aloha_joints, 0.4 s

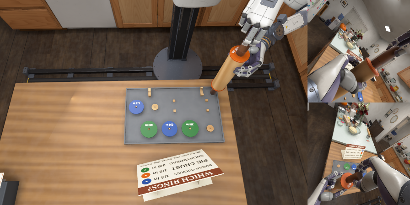R joints 132 -3 -97 65 95 -103 91, 549 58 421, 0 1 -100, 86 -51 -1, 20, tips 15 29 124, 24 64 125, 6 64 125, -10 42 56, -22 41 51. L joints 56 57 -60 124 15 -20 149, 547 62 286, 17 -99 0, -99 -17 -1, 52, tips 16 -14 124, 25 -82 126, 7 -82 126, -10 -43 56, -22 -42 51. Torso joints 702. Base. Camera 920 -243 880, -35 1 -94, 3 100 0
[0.984, 1.002, -1.052, 2.159, 0.261, -0.341, 2.598, 0.55, 0.016, -0.014, 0.124, 0.025, -0.082, 0.126, 0.007, -0.082, 0.126, -0.010, -0.043, 0.056, -0.022, -0.042, 0.051, 2.303, -0.046, -1.695, 1.126, 1.652, -1.797, 1.590, 0.21, 0.015, 0.029, 0.124, 0.024, 0.064, 0.125, 0.006, 0.064, 0.125, -0.010, 0.042, 0.056, -0.022, 0.041, 0.051, 0.702, 0.000, 0.000, 0.000]

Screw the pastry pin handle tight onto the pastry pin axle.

[0.982, 1.002, -1.053, 2.157, 0.261, -0.342, 2.597, 0.39, 0.017, -0.054, 0.112, 0.023, -0.062, 0.123, 0.007, -0.060, 0.120, -0.011, -0.042, 0.056, -0.022, -0.042, 0.051, 2.301, -0.203, -1.782, 0.877, 1.719, -1.995, 1.829, 0.24, 0.015, 0.027, 0.124, 0.024, 0.067, 0.125, 0.006, 0.067, 0.125, -0.010, 0.042, 0.057, -0.021, 0.041, 0.051, 0.702, 0.000, 0.000, 0.000]
